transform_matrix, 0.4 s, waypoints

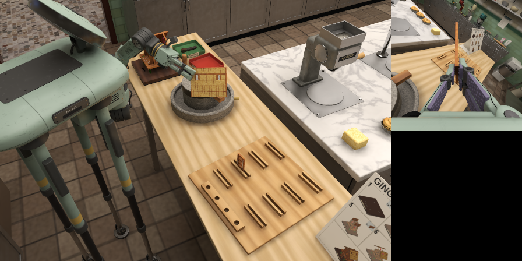R 468 -206 320, 14 -92 -36, -85 -30 42, 6. Base. Camera -289 -984 1045, 51 52 -69, 68 -73 -5
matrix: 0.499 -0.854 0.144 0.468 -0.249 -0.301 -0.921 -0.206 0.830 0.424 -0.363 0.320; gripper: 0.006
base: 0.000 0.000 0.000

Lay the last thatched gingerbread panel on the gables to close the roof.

matrix: 0.633 -0.699 0.331 0.515 -0.043 -0.460 -0.887 -0.059 0.773 0.548 -0.321 0.341; gripper: 0.000
